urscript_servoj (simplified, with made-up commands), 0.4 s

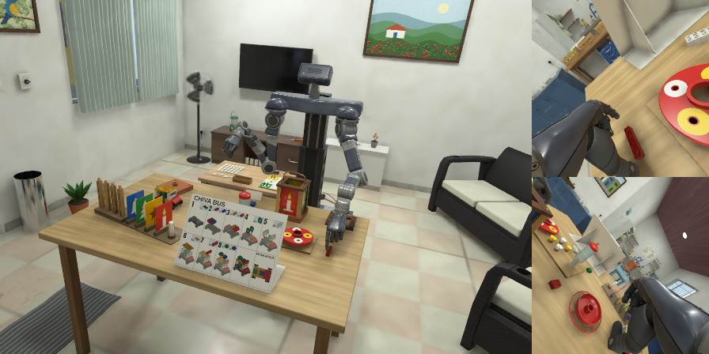R joints 84 8 -17 133 60 -97 -53, 349 -373 242, 46 -14 -88, 87 28 41, 20, tips 16 22 107, 17 72 108, 6 43 74, -10 40 66, -21 39 59. L joints 31 48 -41 55 31 -57 -3, 668 287 57, 0 0 -100, -100 8 0, 59, tips 15 4 124, 15 -97 126, 6 -44 74, -10 -40 66, -22 -39 60. Torso joints 599. Base. Camera 2098 461 906, -88 -31 -37, -35 93 6
right: servoj([1.4582, 0.1327, -0.3029, 2.3136, 1.0385, -1.6970, -0.9306])
right: rq_move(201)
right: set_thumb([0.016, 0.022, 0.107])
right: set_index([0.017, 0.072, 0.108])
right: set_middle([0.006, 0.043, 0.074])
right: set_ring([-0.010, 0.040, 0.066])
right: set_little([-0.021, 0.039, 0.059])
left: servoj([0.5352, 0.8297, -0.7091, 0.9604, 0.5352, -0.9914, -0.0584])
left: rq_move(99)
left: set_thumb([0.015, 0.004, 0.124])
left: set_index([0.015, -0.097, 0.126])
left: set_middle([0.006, -0.044, 0.074])
left: set_ring([-0.010, -0.040, 0.066])
left: set_little([-0.022, -0.039, 0.060])
set_torso([0.599])
set_base([0.000, 0.000, 0.0000])

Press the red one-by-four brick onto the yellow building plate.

right: set_index([0.016, 0.072, 0.108])
right: set_little([-0.021, 0.039, 0.060])
left: servoj([0.5290, 0.8073, -0.7088, 0.9468, 0.4976, -0.9601, -0.0176])
left: rq_move(123)
left: set_thumb([0.015, -0.005, 0.125])
left: set_index([0.015, -0.090, 0.127])
left: set_middle([0.006, -0.044, 0.073])
left: set_ring([-0.010, -0.040, 0.065])
left: set_little([-0.021, -0.039, 0.059])
